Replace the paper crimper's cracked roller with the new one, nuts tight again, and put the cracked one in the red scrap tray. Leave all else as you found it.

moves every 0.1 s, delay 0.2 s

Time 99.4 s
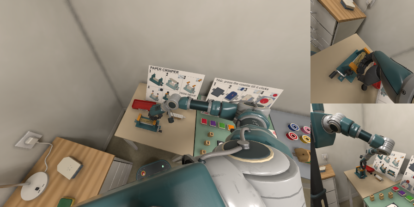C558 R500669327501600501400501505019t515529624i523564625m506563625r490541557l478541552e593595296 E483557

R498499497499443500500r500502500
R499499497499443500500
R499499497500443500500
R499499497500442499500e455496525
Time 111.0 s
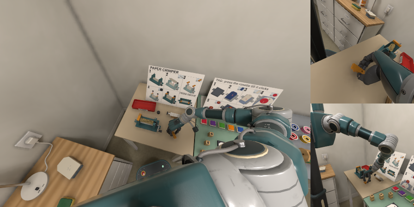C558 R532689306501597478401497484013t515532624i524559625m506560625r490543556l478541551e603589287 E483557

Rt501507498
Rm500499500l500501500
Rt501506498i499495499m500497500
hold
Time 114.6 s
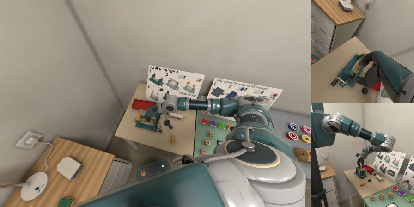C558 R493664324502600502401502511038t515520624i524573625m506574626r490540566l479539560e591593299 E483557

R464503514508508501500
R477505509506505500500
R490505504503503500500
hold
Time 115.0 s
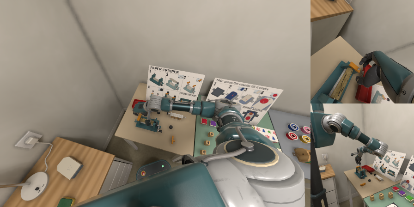C558 R474664332502599515403498524038t515520624i524573625m506574626r490540566l479539560e576604303 E483557

hold
hold
hold
hold
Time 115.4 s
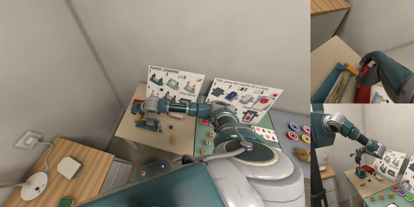C558 R472665334502598517404498527038t515520624i524573625m506574626r490540566l479539560e574606302 E483557

hold
R499509498t500502500i500498500m500498500
R499517498t500505499i500499500m500497499
R499521498t500502500m500498500
R499517499t500504500i500496500m500495500
R499510499
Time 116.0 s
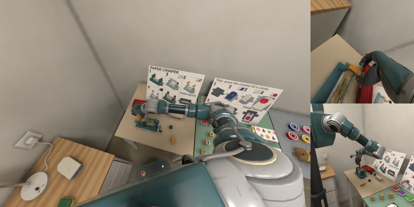C558 R471669334502598517404498527033t515523624i524572625m506571625r490540566l479539560e573607302 E483557

R500504498t500503500i500496500m500495500
Rt500503500i500496500m500495500
Rt500503500i500496500m500495500
R499499499t500503500i500496500m500495500
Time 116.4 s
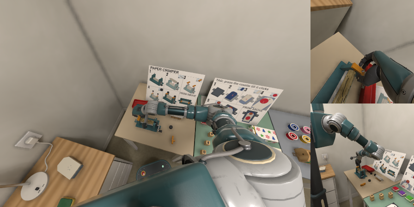C558 R472673334502598517404498527025t515526624i524568625m506566625r490540566l479539560e572609301 E483557

Rt500503500i500496500m500495500
Rt500504500i500496500m500500499
Ri500496500m500501499
Rt500499500i499500500m500498499
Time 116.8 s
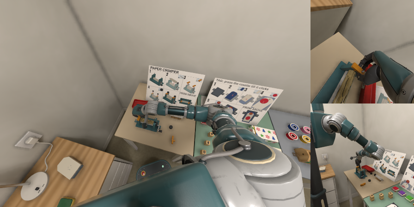C558 R471673334502598517404497527017t515530624i524563625m506561626r490540566l479539560e572609300 E483557

Rt500506498i499498499m500495499r500500499l500500499
Rt501512496i499494498m500492498r500500497l501500497
Rt501516495i499492497m500490496
Rr500500497l501501497
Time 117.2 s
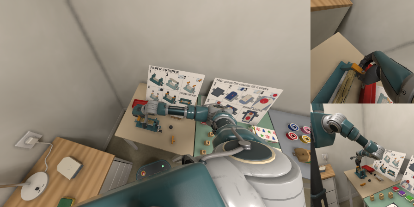C558 R471673334502598517404498527015t515532624i523562625m506561625r490540565l479539559e572609300 E483557

Rr500500497l501500497
Ri499493498r500500497l500500498
Rr500500497l500500498
Rr500500497l500500498
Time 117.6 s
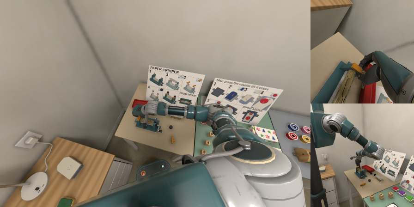C558 R471673334502598517404498527013t515532624i523561625m507560625r490540561l480539555e572609300 E483557

R500495499
R500486499r500501498l500501498
R499477499
R499473498
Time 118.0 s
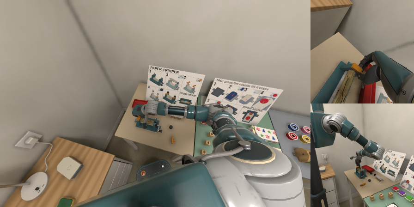C558 R472672334502598517404498527013t515533624i524561625m507561625r491540558l479539553e572609300 E483557

R509474498499498500500t502515495m499491496r499501499l500501499
R525478498496495499500
R544487497493493499500
R558496495491491499500r500501499l500501500
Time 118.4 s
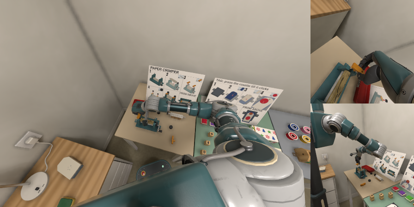C558 R474662333502599516403498525013t515532624i524561625m507560625r490541557l479541551e575605302 E483557

R566504494489489499500
R568509494489489499500
R567513494489489500500
R567516494489489500500
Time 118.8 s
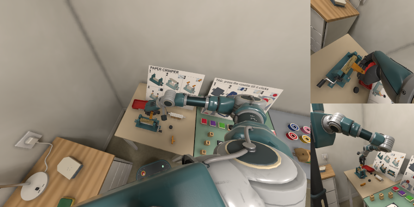C558 R497661331502600504401502512013t516532624i524561625m507560625r490542556l478542551e591592300 E483557

R566520494489489501500
R564524495489489501500
R560530494490490501500
R554536495491491501500
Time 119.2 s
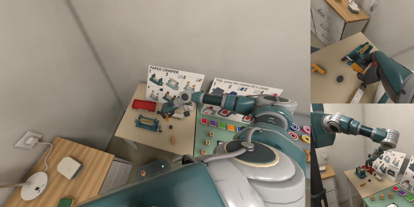C558 R523668329501599490400501497013t516532624i524561625m507560625r490542556l478542551e602583293 E483557

R542538495493493501500
R526536497496495501500
R512529498498497500500
R504522498e490512504
